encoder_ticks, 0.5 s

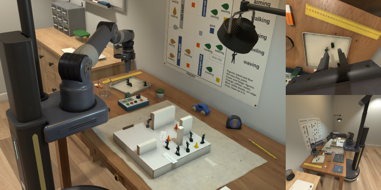R joints -37 86 18 -1 77 -87, 606 406 95, 0 -1 -100, 83 56 -1, 29. Torso joints 566. Base. Camera -451 -1126 861, 54 71 -45, 80 -60 2
1630,3025,2248,2042,2923,1054,29,566,0,0,2048

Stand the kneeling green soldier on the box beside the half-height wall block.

1630,3028,2253,2042,2913,1055,29,566,0,0,2048
